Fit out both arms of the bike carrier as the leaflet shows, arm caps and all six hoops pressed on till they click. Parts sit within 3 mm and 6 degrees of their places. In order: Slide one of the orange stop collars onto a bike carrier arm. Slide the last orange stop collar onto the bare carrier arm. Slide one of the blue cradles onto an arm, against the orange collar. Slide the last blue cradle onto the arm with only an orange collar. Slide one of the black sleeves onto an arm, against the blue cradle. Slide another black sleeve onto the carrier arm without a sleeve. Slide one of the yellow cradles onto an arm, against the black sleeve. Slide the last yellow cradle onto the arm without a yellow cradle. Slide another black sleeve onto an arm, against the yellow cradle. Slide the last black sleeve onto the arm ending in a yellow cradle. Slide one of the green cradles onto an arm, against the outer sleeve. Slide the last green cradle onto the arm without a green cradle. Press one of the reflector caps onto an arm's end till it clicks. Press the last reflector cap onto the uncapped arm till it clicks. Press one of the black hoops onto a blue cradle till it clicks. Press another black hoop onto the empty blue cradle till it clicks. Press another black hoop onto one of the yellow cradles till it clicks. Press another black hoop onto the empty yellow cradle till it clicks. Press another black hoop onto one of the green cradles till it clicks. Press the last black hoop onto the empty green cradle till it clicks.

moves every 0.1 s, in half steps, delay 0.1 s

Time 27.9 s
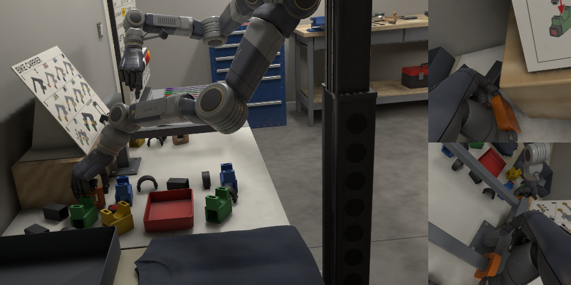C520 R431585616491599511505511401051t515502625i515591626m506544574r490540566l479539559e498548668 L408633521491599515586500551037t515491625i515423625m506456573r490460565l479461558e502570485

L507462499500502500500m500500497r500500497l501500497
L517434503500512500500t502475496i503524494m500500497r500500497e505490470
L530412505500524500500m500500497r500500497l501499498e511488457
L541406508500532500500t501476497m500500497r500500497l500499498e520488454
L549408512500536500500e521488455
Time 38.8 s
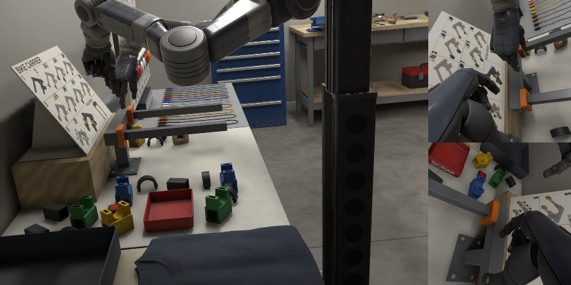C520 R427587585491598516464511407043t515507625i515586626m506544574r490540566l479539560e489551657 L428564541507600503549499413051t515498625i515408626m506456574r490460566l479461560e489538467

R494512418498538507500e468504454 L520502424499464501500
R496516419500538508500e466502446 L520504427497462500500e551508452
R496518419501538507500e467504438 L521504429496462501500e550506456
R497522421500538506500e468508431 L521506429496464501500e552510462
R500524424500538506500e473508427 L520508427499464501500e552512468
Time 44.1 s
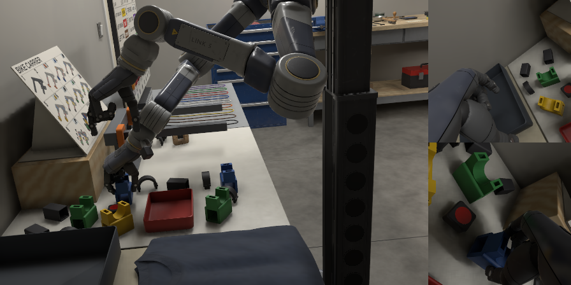C520 R428631526496597524401500485023t515519624i515570625m506544564r490541557l479541552e484557589 L444573474500600500600500506051t515498625i515408626m506456574r490460566l479461560e537551445

R503402503
R503396503r499501499l500500499
R501394501
R501394501
R501396501e477460502
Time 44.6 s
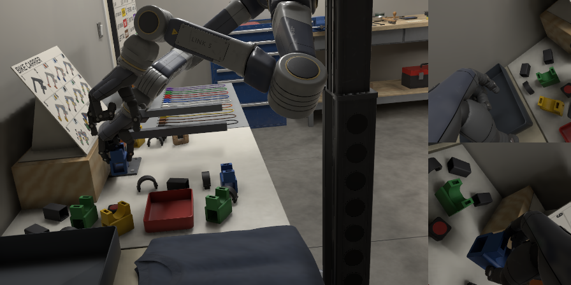C520 R428605526496597524401500485023t515519624i515570625m506545563r490542556l478542551e477551594 L444573474500600500600500506051t515498625i515408626m506456574r490460566l479461560e537551445

R501398501e477456499
R501414504e483462497
R503440503
R503466503
R503486500
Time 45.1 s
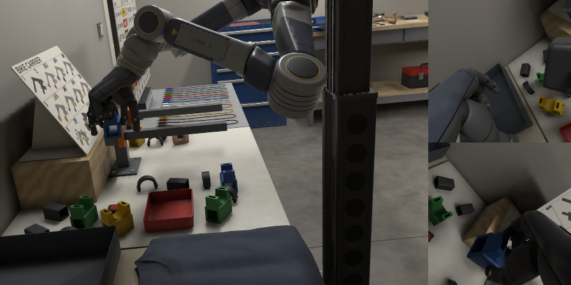C520 R428583526497597524401500485023t515519624i515570625m506545563r490542556l478541551e473542595 L444573474500600500600500506051t515498625i515408626m506456574r490460566l479461560e537551445

hold
hold
hold
B499496500
B494485500
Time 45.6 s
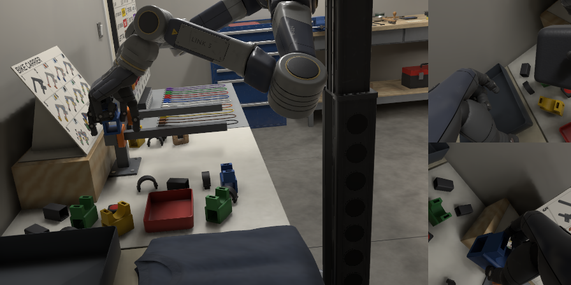C520 R428582526497597524401500485023t515519624i515570625m506545563r490542556l478541551e474542595 L444573474500600500600500506051t515498625i515408626m506456574r490460566l479461560e537551446

B488471500
B483460500
B480454500
B481454500
B484461500
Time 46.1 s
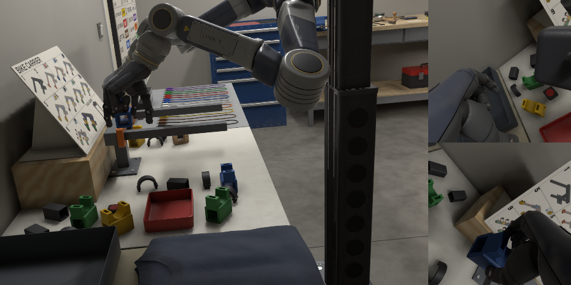C520 R435582546497597524401500486023t515519624i515570625m506545563r490542556l478541551e481542617 L451573494500600499600500505051t515498625i515408626m506456574r490460566l479461560e544551467

B489474500
hold
hold
hold
R503498500
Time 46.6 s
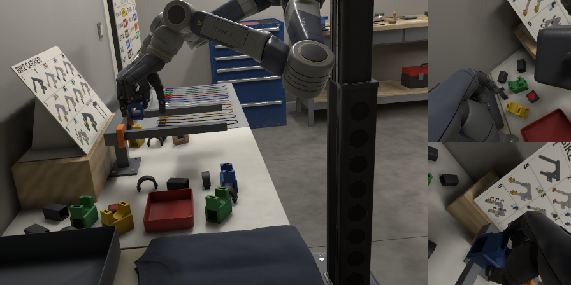C520 R438583554497597524401500485023t515519624i515570625m506545563r490542556l478541551e484542622 L454573502500600500600500506051t515498625i515408626m506456574r490460566l479461560e547551474

hold
hold
hold
hold
hold
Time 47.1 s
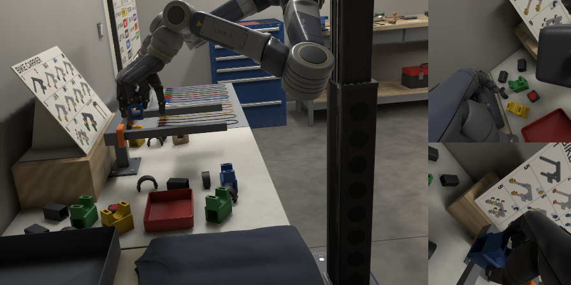C520 R439582555497597524401500486023t515519624i515570625m506545563r490542556l478541551e484542623 L454573503500600499600500505051t515498625i515408626m506456574r490460566l479461560e547551474

hold
R518498505500494500500
R538496511500488500500
R560496515500478500500
R577496515500470500500
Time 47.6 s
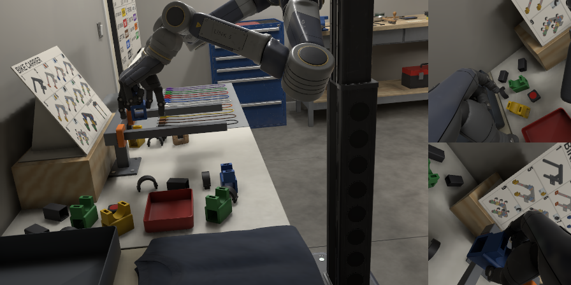C520 R444582555495597524402500479023t515519624i515570625m506545563r490542556l478541551e484545627 L454573502500600500600500506051t515498625i515408626m506456574r490460566l479461560e547551474

R585496511500466500500e503522541
R585496511500464500500e501516540
R582498514500464497500
R579498514500464497500
R577498513501464499500
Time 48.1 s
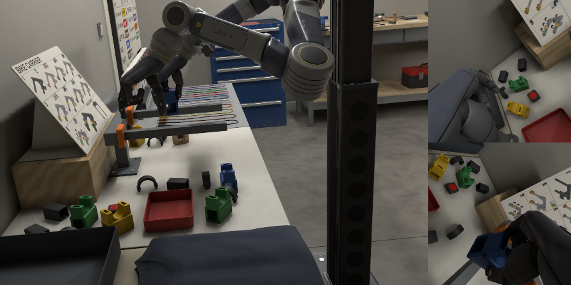C520 R465582558488597521415500448023t515519624i515570625m506545563r490542556l478541551e485551638 L454573502500600500600500506051t515498625i515408626m506456574r490460566l479461560e547551474

R575500512500464500500e505510528
R575502512500464500500e505508528
R572502512501464499500e505510526
R572502512500464497500e506510524
R572504512499464499500e506508524
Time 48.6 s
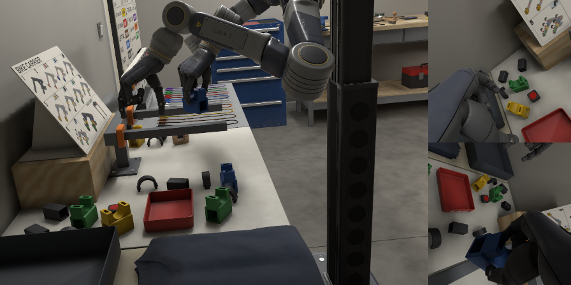C520 R485582561481597515437500422023t515519624i515570625m506545563r490542556l478541551e487554646 L454573502500600500600500506051t515498625i515408626m506456574r490460566l479461560e547551474

R573506514500464500500
R573510514500464500500
R573514514501464499500
R573518514501464499500
R573528514499464499500e508506526
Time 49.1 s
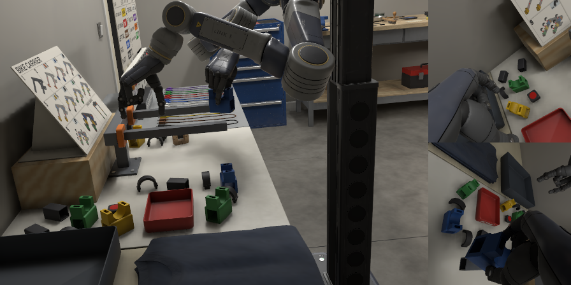C520 R505585564477597508468501405023t515519624i515570625m506545563r490542556l478541551e489557651 L454573502500600500600500506051t515498625i515408626m506456574r490460566l479461560e547551474

R569538515499464499500
R566548515500464500500t500522495r500501499
R558556515500466500500
R522554512500474500500
R487544509500484497500
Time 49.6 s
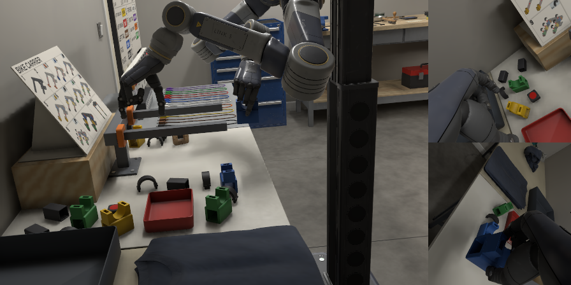C520 R521598567476597500501500400023t514519624i515570625m506545563r490543556l478542551e491559659 L454573502500600500600500506051t515498625i515408626m506456574r490460566l479461560e547551474

R469526505500492497500e490474531
R466510502e489476518
R480500502e494486508
R496498501e497496503
Re500498500
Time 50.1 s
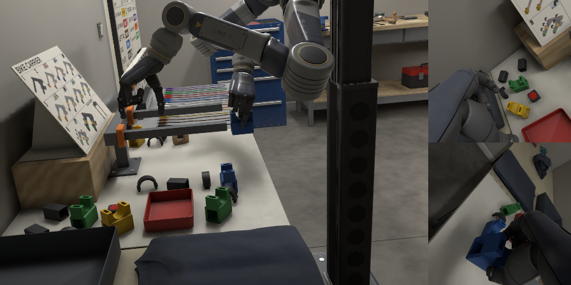C520 R515603567477597499506501400023t513519624i515570625m506545563r490543556l478542551e490554664 L454573502500600500600500506051t515498625i515408626m506456574r490460566l479461560e547551474

hold
hold
R500498503497502500500
R497494503496502501500t503522495
R498494504496502501500
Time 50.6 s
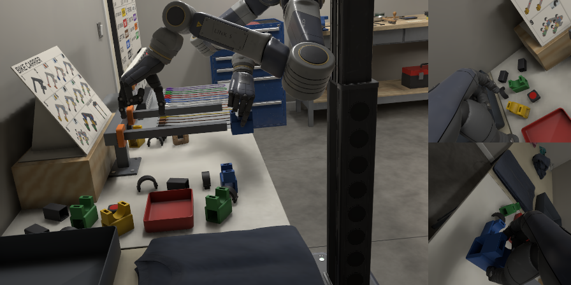C520 R514603567477597498505499400023t513519624i515570625m506545563r490543556l478542551e491555665 L454573502500600500600500506051t515498625i515408626m506456574r490460566l479461560e547551474

R498494504496504501500
R496496501
R490498501
R487500501
R484500501
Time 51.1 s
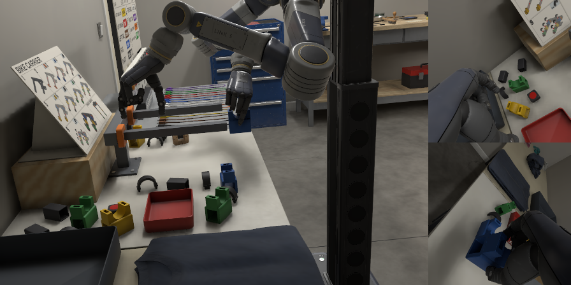C520 R512602567476597496503497400023t514519624i515570625m506545563r490543556l478542551e491554667 L454573502500600500600500506051t515498625i515408626m506456574r490460566l479461560e547551474

R487498501
R491498503
hold
R501498501
R501498501
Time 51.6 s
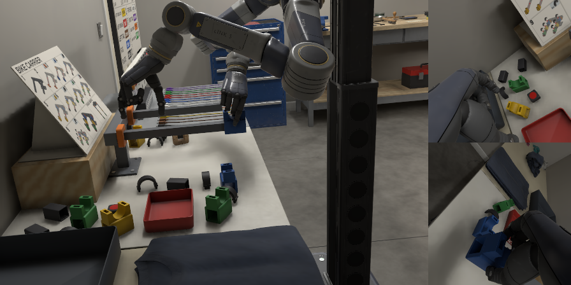C520 R509602567476597496503497400023t514519624i515570625m506545563r490543556l478542551e490553667 L454573502500600500600500506051t515498625i515408626m506456574r490460566l479461560e547551474

hold
hold
hold
R503500503
hold
hold
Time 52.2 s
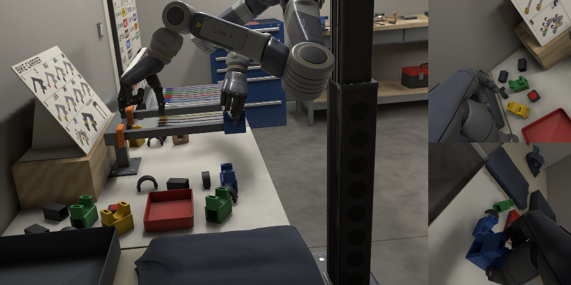C520 R509602567476597496503497400023t514519624i515570625m506545563r490543556l478542551e490553667 L454573502500600500600500506051t515498625i515408626m506456574r490460566l479461560e547551474

hold
R486498502
R465498500
R436500499
R415500497e476448512
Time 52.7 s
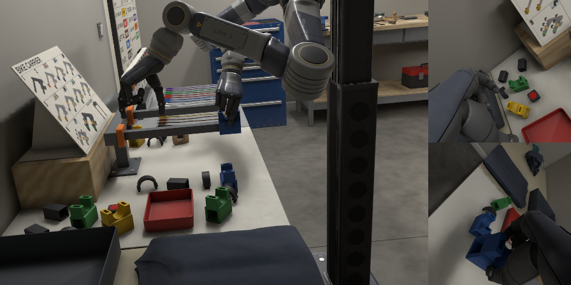C520 R502602566476597496503497400023t514519624i515570625m506545563r490543556l478542551e489549669 L454573502500600500600500506051t515498625i515408626m506456574r490460566l479461560e547551474

R404500497
R404500497
R404500497
R404500497
R402500498e481454485
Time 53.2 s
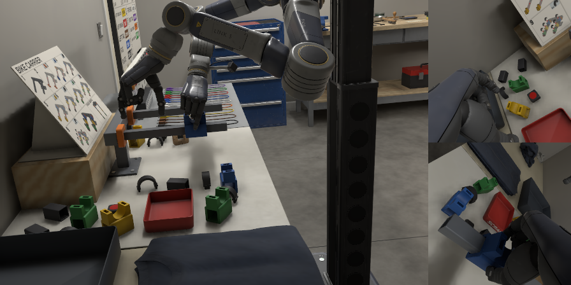C520 R475602565476597497503497400023t514519624i515570625m506545563r490543556l478542551e482535669 L454573502500600500600500506051t515498625i515408626m506456574r490460566l479461560e547551474

R402500498
R404500497
R404500497
R407500497
R412500497
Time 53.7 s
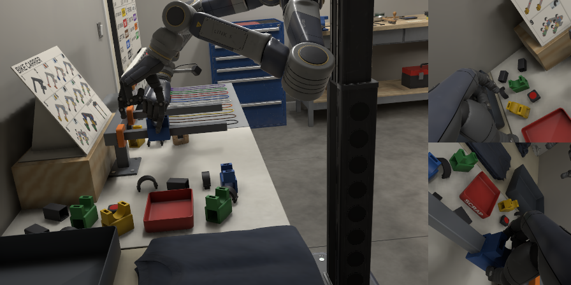C520 R447602563476597497503497400023t514519624i515570625m506545563r490543556l478542551e480532662 L454573502500600500600500506051t515498625i515408626m506456574r490460566l479461560e547551474

R434500499e498518472
R455500501e497510476
R472500502e499508484
R483500502e500506492
Re499504493
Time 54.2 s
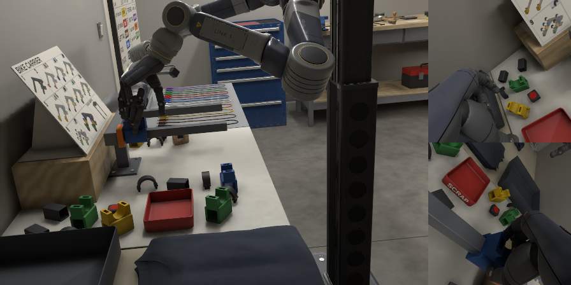C520 R435602563476597496503497400023t514519624i515570625m506545563r490543556l478542551e479535657 L454573502500600500600500506051t515498625i515408626m506456574r490460566l479461560e547551474

R499500501
hold
hold
R503500503t501511498i501489498
R506500503t499500500i500499500
R506500503499500499500t500498500i500501500
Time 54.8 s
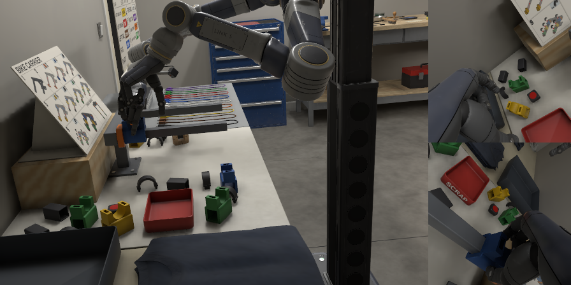C520 R435602563476597496503497400024t514519624i515571626m506545563r490543556l478542551e479535657 L454573502500600500600500506051t515498625i515408626m506456574r490460566l479461560e547551474

Rt500497500i500502500
Rt501497500i501503500
Rt501493500i501509500m500499503r500499502l500499501
Rt501493500i500510500m500499506r500496503l501498505
Rt501496500m500500506r500498506l500499504
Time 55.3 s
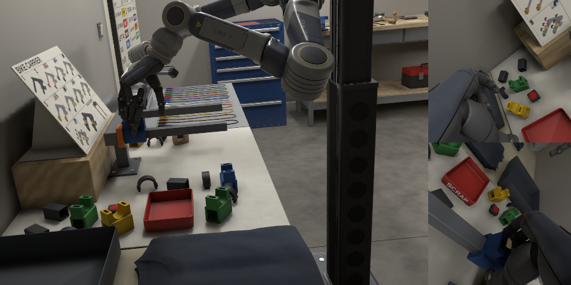C520 R435602563477597496503497400036t514511624i515581626m506544566r490541557l478540552e479535658 L454573502500600500600500506051t515498625i515408626m506456574r490460566l479461560e547551474

Rm500500506r500499504l500499503
R504488502m500500505l501499504
R506472503m500500504r500500502l501499504
R503448509r500500502
R494420514r500500502e491456511
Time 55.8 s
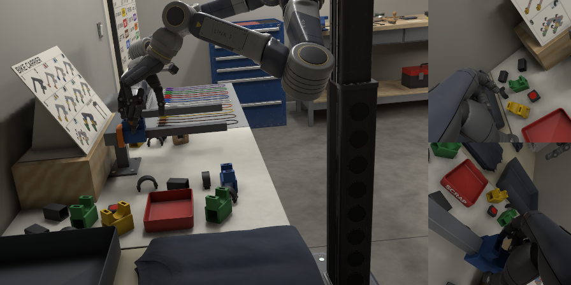C520 R436596563477597496503497400039t515510624i515584626m506544574r490540563l479539558e479532659 L454573502500600500600500506051t515498625i515408626m506456574r490460566l479461560e547551474

R477406522501500501500r500500502l500500501e492448512
R456410532r500500502e497458511
R456424552r500500502e501474518
R469440578e510482543
R488456599500498500500e520486566
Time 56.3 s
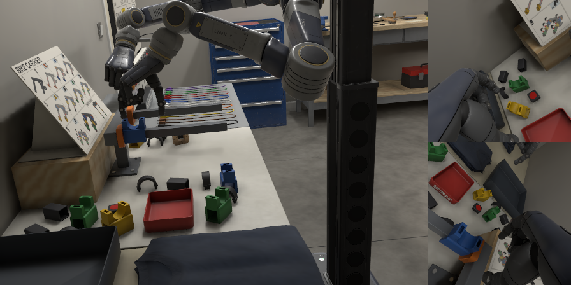C520 R426575575476597497503497400039t515510624i515584626m506544574r490540566l478539559e479522667 L454573502500600500600500506051t515498625i515408626m506456574r490460566l479461560e547551474

R505468608e527492573
R515478609e536498576
R519484608503500500500e543502575
R523486607e548502572
R525488608e553504568
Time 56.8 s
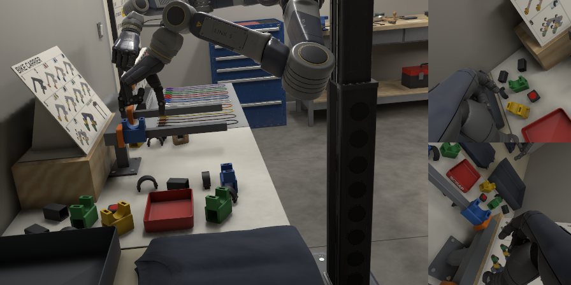C520 R429568605475597497504498400039t515510624i515584626m506544574r490540566l478539559e490521688 L454573503500600500600500506051t515498625i515408626m506456574r490460566l479461560e547551474

R525490608e553500563
R525490608501498501500e557504559
R526490607e559508552
R526490607e559504546
R526492607501500499500e555502539
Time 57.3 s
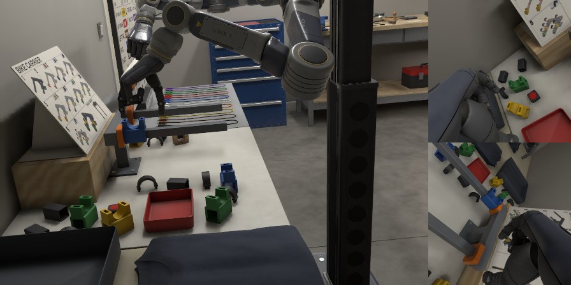C520 R436566635474597497505499400039t515510624i515584626m506544574r490540566l478539559e507522705 L454573503500600500600500506051t515498625i515408626m506456574r490460566l479461560e547551474

R526490607e553502533
R526492604e551500529
R528494603501500499500e550502524
R522494589e538500517
R516494561
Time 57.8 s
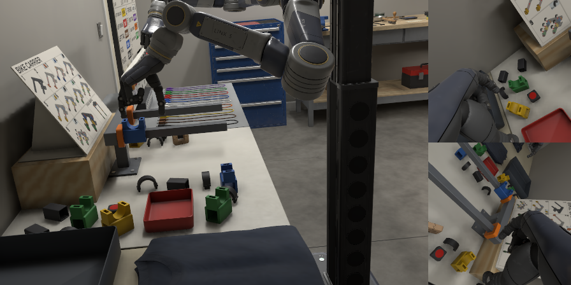C520 R442564662475597498505499400039t515510624i515584626m506544574r490540566l478539559e522523713 L454573503500600500600500506051t515498625i515408626m506456574r490460566l479461560e547551474

R510496534
hold
hold
hold
R503498500501500501500
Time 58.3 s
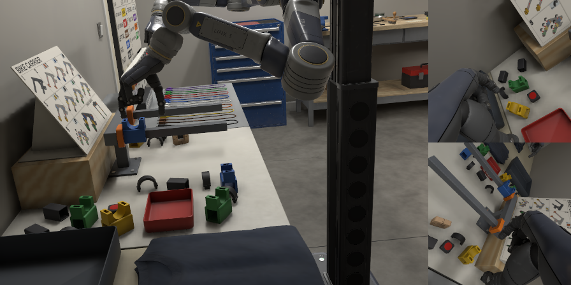C520 R443564667475597498505500400039t515510624i515584626m506544574r490540566l478539559e524523714 L454573503500600500600500506051t515498625i515408626m506456574r490460566l479461560e547551474

hold
hold
hold
hold
R500500497
hold
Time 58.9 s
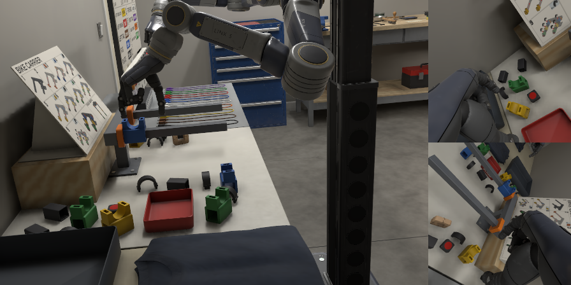C520 R443564667474597499505500400039t515510624i515584626m506544574r490540566l478539559e524523714 L454573503500600500600500506051t515498625i515408626m506456574r490460566l479461560e547551474

hold
R503498500
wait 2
R503506500e496504498 L503506500e497508500
R503520500e496518498 L503520500e497520500
R503534500e496534498 L503534500e497534500
R501544499e496544498 L501544499e499544501
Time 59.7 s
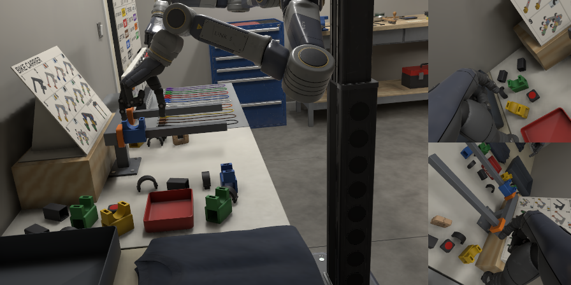C520 R443567667475597499505500400039t515510624i515584626m506544574r490540566l478539559e524527714 L454576503500600500600500506051t515498625i515408626m506456574r490460566l479461560e547555474

R501552499e497550497 L501554499e501550504
R503548500e497546497 L503548500e500544503
R503540500e497540500 L503540500e497540500
R503538500e496542498 L503538500e497540500
R503538500e496542498 L503538500e497540500
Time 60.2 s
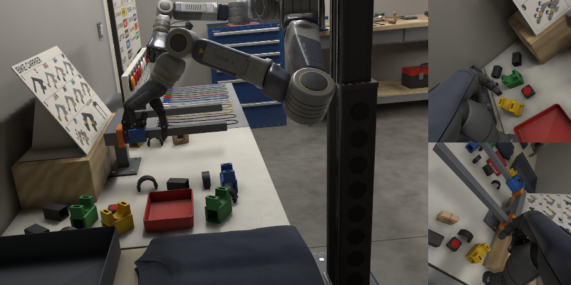C520 R443580667475597499505500400039t515510624i515584626m506544574r490540566l478539559e524539714 L454589503500600500600500506051t515498625i515408626m506456574r490460566l479461560e547568474

R503538500e496540498 L503540500e497540500
R503540500e496540498 L501540501e497542500
R501538499e496540498 L501538501e497540500
R501536499e496538498 L501536499e497538500
R503528500e496532498 L501528499e494532497
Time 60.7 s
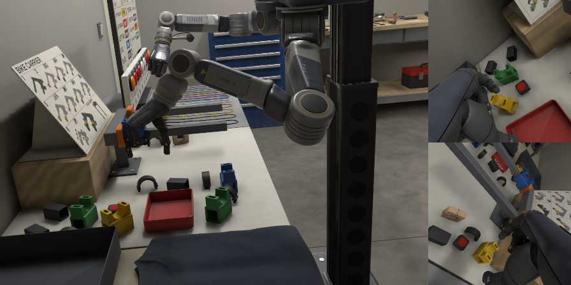C520 R443591667475597499505500400039t515510624i515584626m506544574r490540566l478539559e524550714 L454600503500600500600500506051t515498625i515408626m506456574r490460566l479461560e547579474

R503514500e497520500 L503514500e493520496
hold
hold
hold
hold
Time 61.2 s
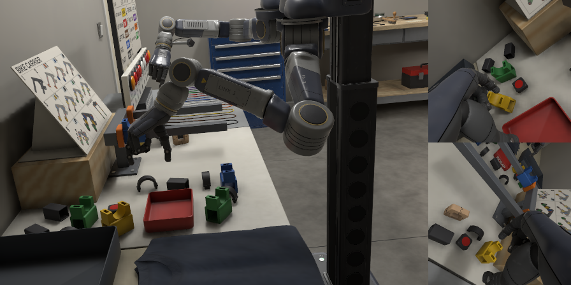C520 R443594667474597499505500400039t515510624i515584626m506544574r490540566l478539559e524553714 L454603503500600500600500506051t515498625i515408626m506456574r490460566l479461560e547581474

hold
L507502502500506500500t500496500i500504500
L513502505500514503500
L518502508498524504500t500496500i500504500
L524502511498532504500i500503500
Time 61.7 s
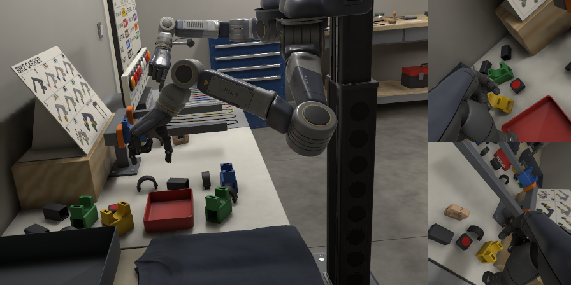C520 R443594667475597499505500400039t515510624i515584626m506544574r490540566l478539559e524553714 L456604504498600499600502495045t515494625i515412626m506456574r490460566l479461560e550582474

L526504514501536504500t500491500i500510500m500500498r500500498l500500498
L526504514501536504500t500499500i500502500m500500501r500500499l501500500
L525504512501538504500i500497500m500500501r500500501l500500501e525502501
L525504512500538503500r500500501l500500501
L525504509498536504500
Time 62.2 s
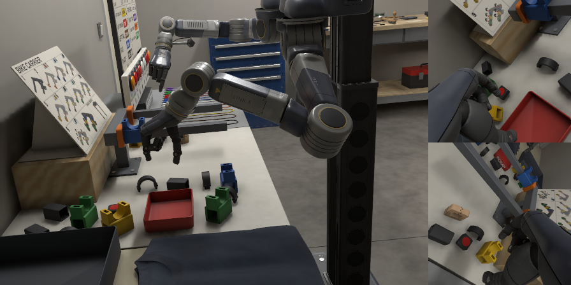C520 R443594667475597499505500400039t515510624i515584626m506544574r490540566l478539559e524553714 L462605507494600500592505461042t515492625i515414626m506456574r490460566l479461560e557584475

L525504512500538506500
L524504511501538504500
L522502509501538504500
L522502509498538504500
L522504509498538504500
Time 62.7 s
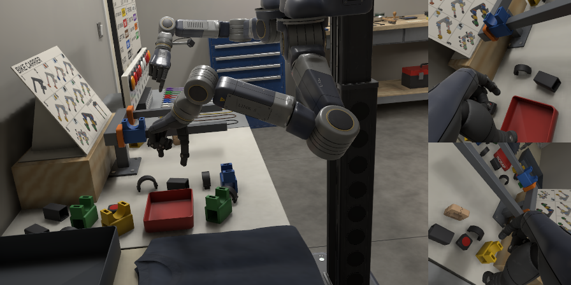C520 R443594667475597499505500400039t515510624i515584626m506544574r490540566l478539559e524553714 L468606510490599503572509431043t515493625i515414626m506456574r490460566l479461560e560586476

L522504512501538504500e499496499
L522504512501536504500
L522504509498536504500
L521504508498538504500
L519502509500538503500
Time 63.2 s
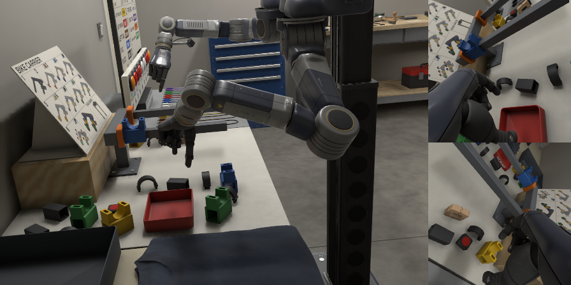C520 R443594667475597499505500400039t515510624i515584626m506544574r490540566l478539559e524553714 L474607513487599506543511410043t515493625i515414626m506456574r490460566l479461560e559586476

L521502511500538503500
L521504511500538506500
L521504508500538506500e486492494
L519502509500536503500e483488491
L521502511500536503500e480490494
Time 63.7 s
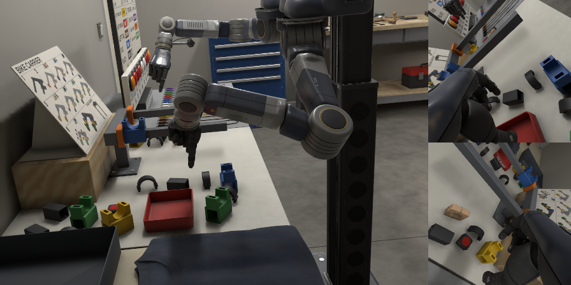C520 R443594667475597499505500400039t515510624i515584626m506544574r490540566l478539559e524553714 L479608516486598511508512401043t515493625i515414626m506456574r490460566l479461560e556584475

L521504511498538504500
L519504509498538504500
L519504509501538504500
L522504509501538504500
L522504509498536504500e482482492
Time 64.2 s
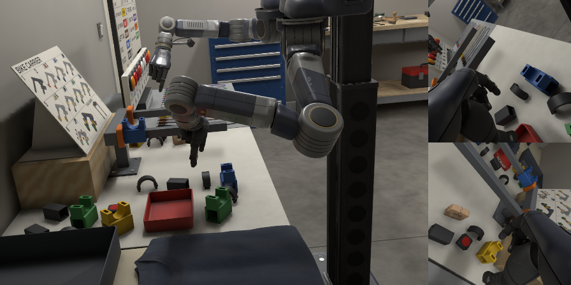C520 R443594667475597499505500400039t515510624i515584626m506544574r490540566l478539559e524553714 L484609519487598516471512405043t515493625i515414626m506456574r490460566l479461560e551583474

L521502511498536504500e482460481
L521502511498538504500e482448475
L519504509501538504500e478456482
L521504511501538504500e478458485
L521504511498538504500e478462488
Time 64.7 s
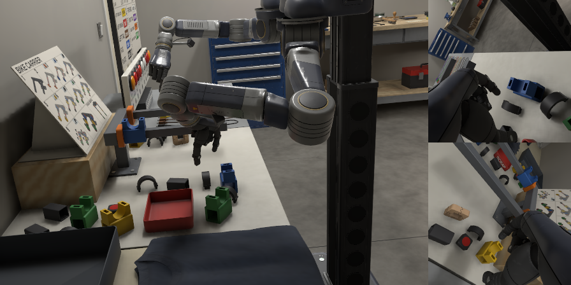C520 R443594667475597499505500400039t515510624i515584626m506544574r490540566l478539559e524553714 L489610522489597520439509421043t515493625i515414626m506456574r490460566l479461560e546572469

L521504511498536504500e475460491
L522504512501536504500e478466494
L522506512501538504500e473472498
L522506512498538504500e470466498
L521508511498538504500e472470499
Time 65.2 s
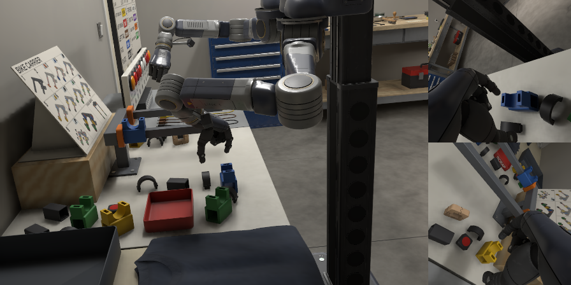C520 R443594667475597499505500400039t515510624i515584626m506544574r490540566l478539559e524553714 L495612526492597522415505448043t515493625i515414626m506456574r490460566l479461560e540562467

L521510511500538506500e472474502
L521512513501536504500e470474503
L521514513500536503500e472484505
L518520513498536504500e470498509
L514526512500534506500e470504512
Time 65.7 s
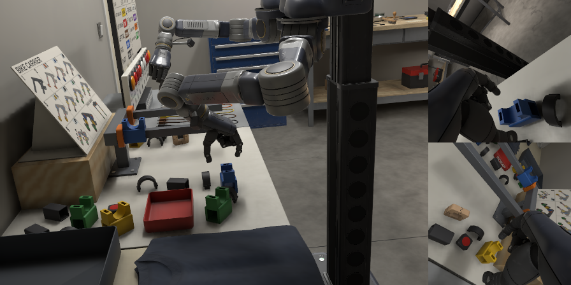C520 R443594667475597499505500400039t515510624i515584626m506544574r490540566l478539559e524553714 L500616529497597524402501481043t515493625i515414626m506456574r490460566l479461560e533557468

L509530513500520503500
L507532513
L505520506500500500500
L503506500
hold
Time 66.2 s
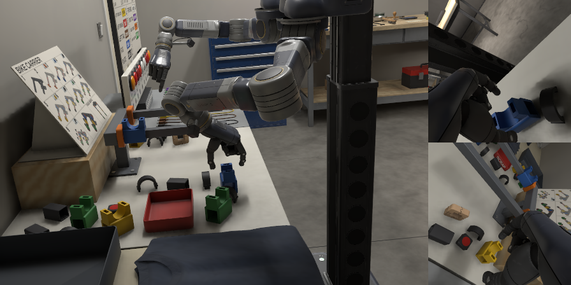C520 R443594667475597499505500400039t515510624i515584626m506544574r490540566l478539559e524553714 L501622531498597524401500490043t515493625i515414626m506456574r490460566l479461560e530560470

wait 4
L501500499
hold
hold
L501508501t500497500i500503500
L503520506t500496500i500504500
L503530509t500496500i500504500
L500536508t500497500i500504500
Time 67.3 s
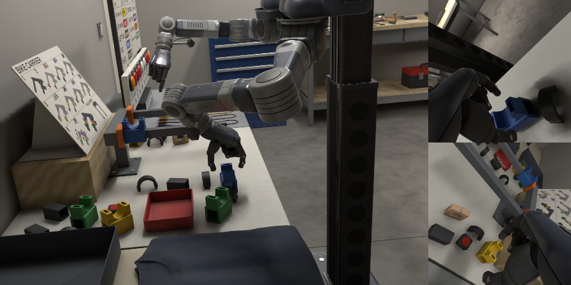C520 R443594667475597499505500400039t515510624i515584626m506544574r490540566l478539559e524553714 L501625532498597524401500490039t515490625i515417626m506456574r490460566l479461560e529563471

L500538508t500497500i500505500
L501534510t500497500i500505500e490516510
L501526507t500497500i499505500e490508507
L503516503t500496500i499505500
L501508501t500496500i500506500
